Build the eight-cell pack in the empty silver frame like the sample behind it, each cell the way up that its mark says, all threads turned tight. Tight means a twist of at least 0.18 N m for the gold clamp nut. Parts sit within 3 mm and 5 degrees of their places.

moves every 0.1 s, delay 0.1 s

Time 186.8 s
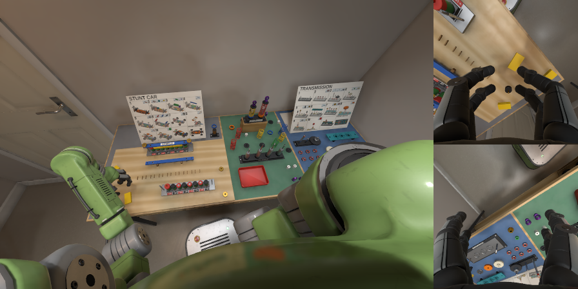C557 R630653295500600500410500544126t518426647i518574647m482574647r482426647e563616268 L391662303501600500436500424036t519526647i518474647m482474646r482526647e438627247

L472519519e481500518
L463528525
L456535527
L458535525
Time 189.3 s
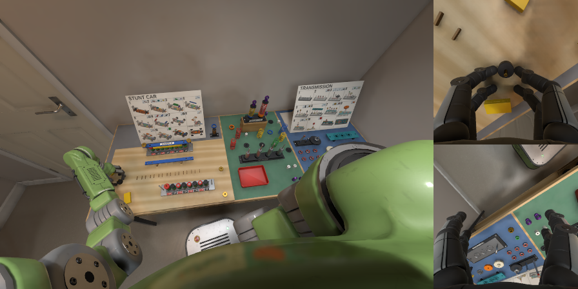C557 R629652295500600500410500544126t518426647i518574647m482574647r482426647e562616268 L364691321500600500436500424026t519521647i518479647m482477646r482522647e417628265

Lt500494498i500507497m500506498r500494498
Lt500486494i500519492m500517493r500483493
Lt500482492i500525489m500521491r500479490
L500500499t500490496i500515495m500508497r500492497
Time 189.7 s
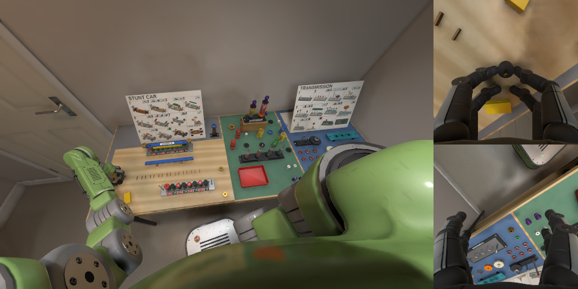C557 R629652295500600500410500544126t518426647i518574647m482574647r482426647e562616268 L364691321500600500436500424021t519518646i518481646m482489643r482511643e417628265

Lt500495498i500509497m500494503r500506503
Lt500498499i500505498m500489504r500510504
Lt500497499m500491503
Lt500494499i500509498m500498501r500502501
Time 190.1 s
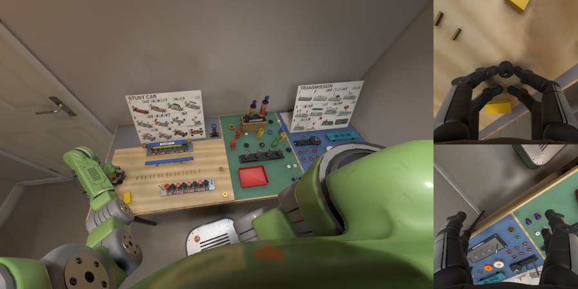C557 R629652295500600500410500544126t518426647i518574647m482574647r482426647e562616268 L364691321500600500436500424023t519519646i518480646m482487644r482513644e417628265

L501499499t500490497i500514496m500506498r500494498
L507493499500502500500t500487495i500519493m500512495r500488495
L514484499500505500500t500488495i500517493m500509496r500491496
L527470498500509500500t500489496i500516495m500504499r500497499
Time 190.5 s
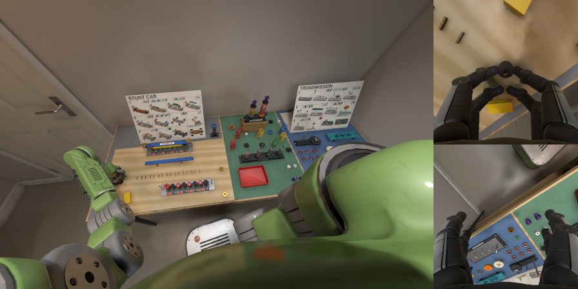C557 R629652295500600500410500544126t518426647i518574647m482574647r482426647e563616268 L366689320500600500434500425021t519518646i518481646m482492642r482507642e418628264

L539459497500513500500t500491497i500513496m500498502r500502502
L551459498500518500500t500492498i500511497m500496502r500504502
L558465498500521499500t500493498i500510497m500495502r500504502
L561478498499521499500t500494499i500508498m500495502r500505502
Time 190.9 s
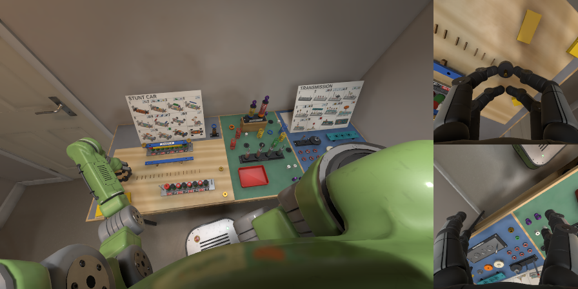C557 R629652295500600500410500544126t518426647i518574647m482574647r482426647e562616268 L384673320499600501419500442022t519519647i518480647m482490643r482509643e427629260

L561490498499521499500t500495499i500507498m500494502r500506502
L561497497499522499500t500496499i500505499m500495502r500506502
L561499497499522499500m500495501
L561500497500522499500t500497499i500504499r500504501
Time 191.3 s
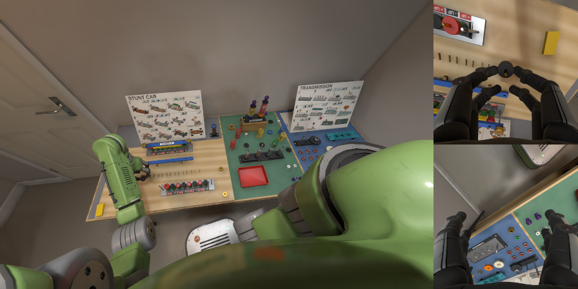C557 R629652295500600500410500544126t518426647i518574647m482574647r482426647e562616268 L411668319499600500404499471023t519519647i518480647m482484645r482515645e439629252

L561501497500522498500i500504499m500497501e516498485
L561501497499521498500e513497488
L561500497500521499500t500496499i500505499m500501500r500499500e511499491
L561500497500522499500i500507498m500502499e510501494
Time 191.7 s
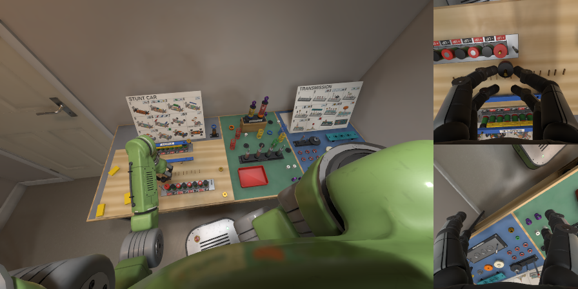C557 R629653295500600500410500544126t518426647i518574647m482574647r482426647e562617268 L437670318499600500400499502023t519519647i518479647m482481646r482518646e447629246

L561500497500522499500e509500499
L561501497500522499500i500506498e509500502
L560501497500521499500e510499506
L558500497500520498500i500505498m500499500r500501500e511499509
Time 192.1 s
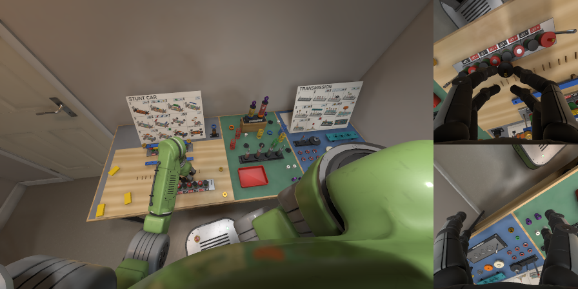C557 R629653295500600500410500544126t518426647i518574647m482574647r482426647e562617268 L464670317499600500406499535023t519519647i518480647m482483645r482516646e451629245

L554501497500519498500i500504499m500499501e512500511
L543508497500516499500t500497499e510502508
L530514498500511499500i500505499
L517514499500506499500t500496499
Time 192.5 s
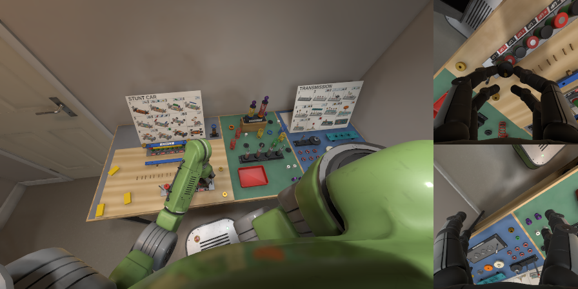C557 R629653295500600500410500544126t518426647i518574647m482574647r482426647e562616268 L485672316499600500418499557023t519519647i518479647m482482646r482517646e455629248

L507511499500503499500
L501506499t500497499
L499502499i500505499
Li500504499m500499500r500501500
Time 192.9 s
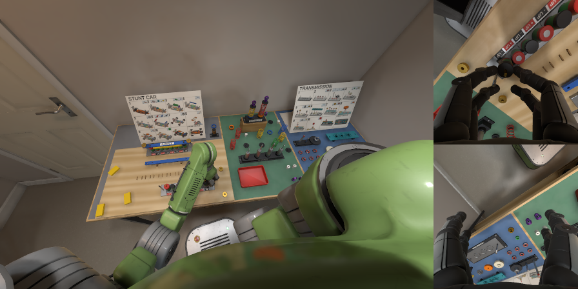C557 R629653295500600500410500544126t518426647i518574647m482574647r482426647e562616268 L488676316500600499421500561023t519519647i518479647m482482646r482517646e457631249

hold
hold
L500501501
L500502502t500496499i500506499m500501500r500499500
L499503501i500506498m500502499
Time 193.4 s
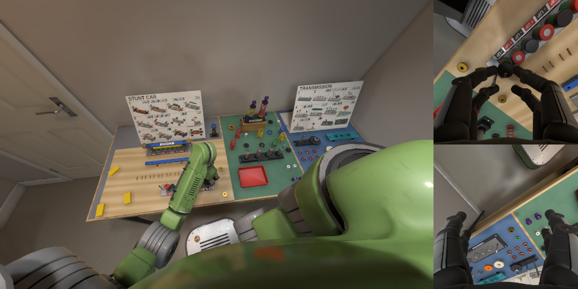C557 R629653295500600500410500544126t518426647i518574647m482574647r482426647e562616268 L488676317500600500421500561023t519519647i518479647m482481646r482518646e457631249

L499504500
L500504500r500499500
L500503499i500505499m500499500
L499503499i500504499
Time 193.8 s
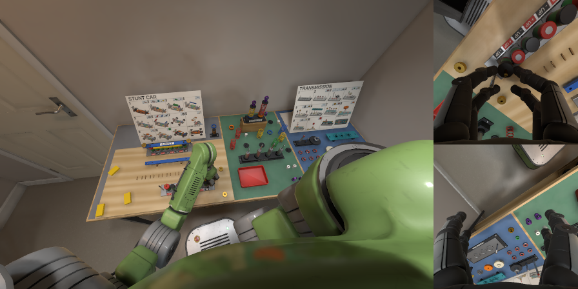C557 R629653295500600500410500544126t518426647i518574647m482574647r482426647e562616268 L489678318500600500420500561023t519519647i518480647m482483645r482517646e457632249

L499502499r500501500
Lt500497499
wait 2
Lt500499499i500502499
Lt500499500i500500501
Lt500501500i500499500m500499500r500501500
Lt500502500i500498500m500498500r500502500
Lt500503500i500498499m500497500r500503500
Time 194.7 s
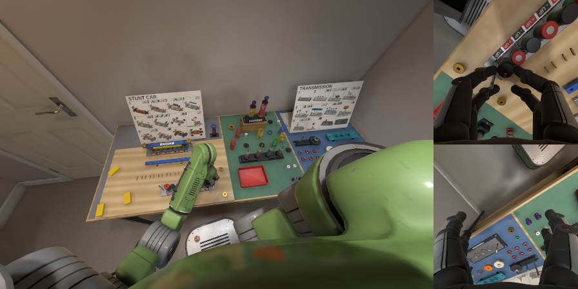C557 R629653295500600500410500544126t518426647i518574647m482574647r482426647e562616268 L488679318500600500421500561025t519520647i518478648m482481646r482518646e457632249

Lt500503500i500497500m500496500r500503500
Lt500506500i500495500m500494501r500506501
Li500497500
Lt500503500
Lt500500499r500502500
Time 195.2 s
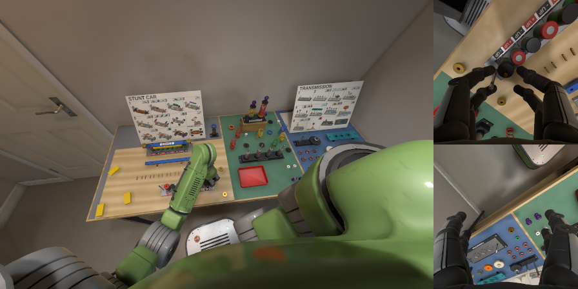C557 R629653295500600500410500544126t518426647i518574647m482574647r482426647e562616268 L488679317500600500421500561036t519526647i518474647m482476646r482523646e457632249

hold
Lr500501500
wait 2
L499495499
L499489499
L494479498500499500500t500502500i500498499m500497500r500503500
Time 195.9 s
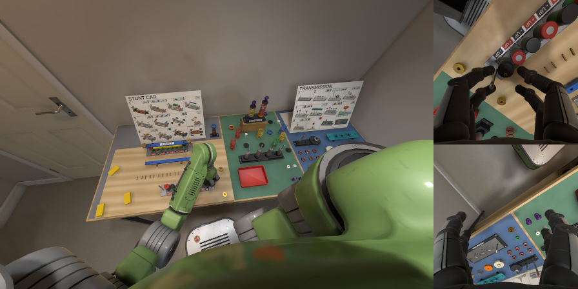C557 R629653295500600500410500544126t518426647i518574647m482574647r482426647e562616268 L488678317500600500421500561036t519526646i518474647m482475646r482525647e457632249

L486467498500497500500
L475466497500495500500i500498500m500498500r500502500
L462473496500493500500
L451483495500491500500
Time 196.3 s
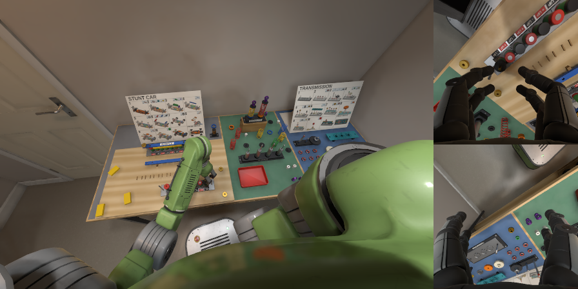C557 R629653295500600500410500544126t518426647i518574647m482574647r482426647e562616268 L482666317500600500418500557039t519528647i518472646m482472647r482528647e455627248

L444493494500489501500
L440499494499488501500
L439500494499488501500
L439500493500488501500
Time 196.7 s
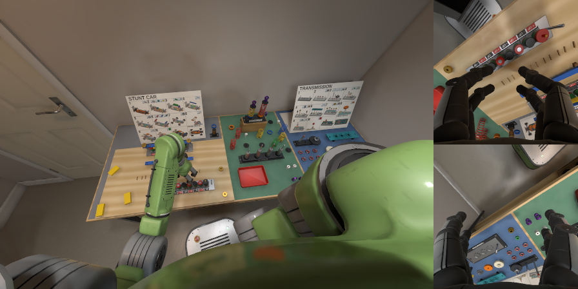C557 R629653295500600500410500544126t518426647i518574647m482574647r482426647e562616268 L460661315501600500410501544040t519528647i518472647m482472647r482528647e450624243

L439501493500487501500
L439501494500487501500
L439502494500488501500
L439507493500488501500
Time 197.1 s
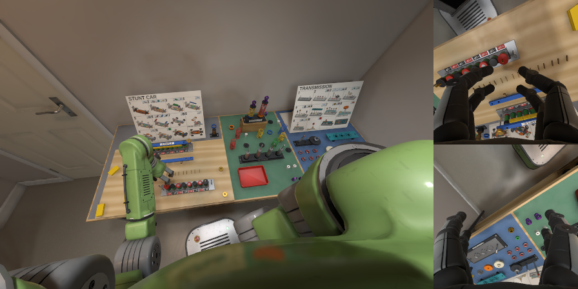C557 R629653295500600500410500544126t518426647i518574647m482574647r482426647e562616268 L433661313501600500403501526040t519528647i518472647m482472647r482528647e447623241

L440515491500488501500
L441524486500488501500
L443534480500488501500
L449538476500489501500
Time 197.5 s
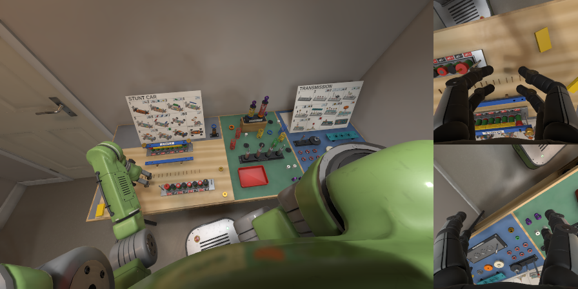C557 R629653295500600500410500544126t518426647i518574647m482574647r482426647e562616268 L408668308501600500400501508040t519528647i518472647m482472647r482528647e443626244

L457536475500490502500
L468529479500492502500
L479519485500495501500
L489511492500497501500
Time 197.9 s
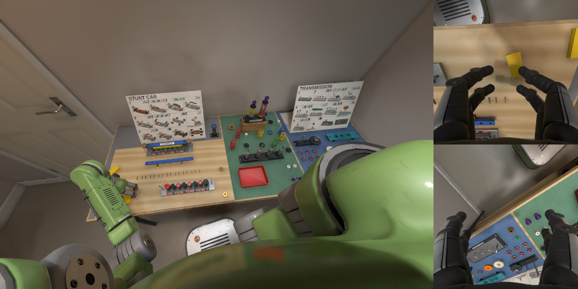C557 R629653295500600500410500544126t518426647i518574647m482574647r482426647e562616268 L389683299501600500400501493040t519528647i518472647m482472647r482528647e440633243

L496504496
hold
L500500499
hold
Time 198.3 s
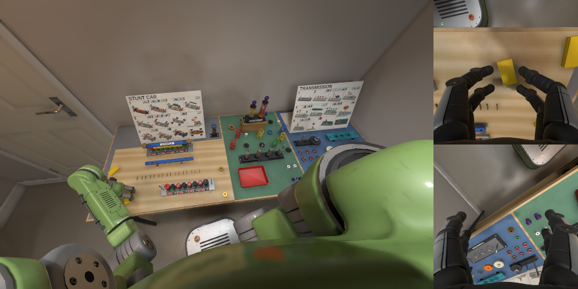C557 R629653295500600500410500544126t518426647i518574647m482574647r482426647e562616268 L386685297500600500400500491040t519528647i518472647m482472647r482528647e439633242

L499500499500497500500
L499501499500490500500
L498503498500485500500
L498505498500484500500
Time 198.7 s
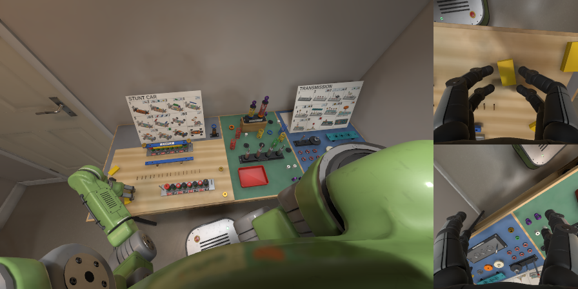C557 R629653295500600500410500544126t518426647i518574647m482574647r482426647e562616268 L386686297500600500402500481040t519528647i518472647m482472647r482528647e439634242

L499507498500487500500
L499510498500492500500
L499510499500496500500
L499507499
